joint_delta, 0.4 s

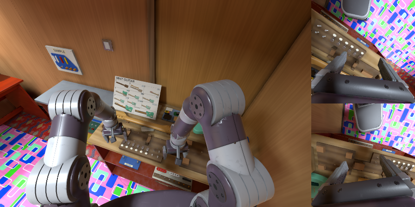R joints -11 12 26 126 0 15 11, 320 -138 218, 0 0 -100, 0 100 0, 94. L joints -3 31 21 97 0 31 3, 456 172 206, 0 0 -100, 0 100 0, 94. Torso joints 813. Base. Camera 22 -7 893, 72 -8 -69, -10 -99 0

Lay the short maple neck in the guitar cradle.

R501500500500501500499500 L500500500500499500501500 B523497406
